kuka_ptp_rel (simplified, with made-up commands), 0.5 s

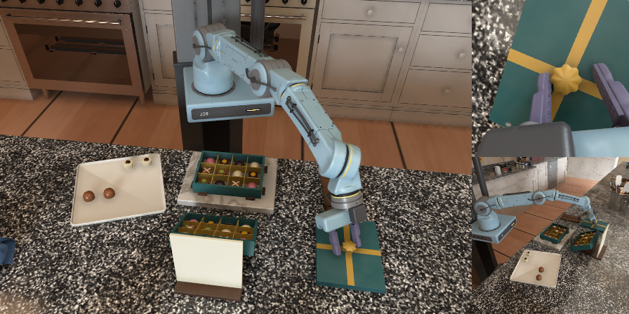R joints -19 76 -9 27 -2 50 -15, 857 245 32, 53 16 -83, 28 -96 0, 44. Torso joints 578. Base. Camera 1369 -103 761, -75 11 -65, 14 99 0

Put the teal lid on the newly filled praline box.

PTP_REL {A1 0.01, A2 -0.10, A3 0.05, A4 0.28, A5 0.05, A6 -0.25, A7 0.00}
GRIP(1.3)
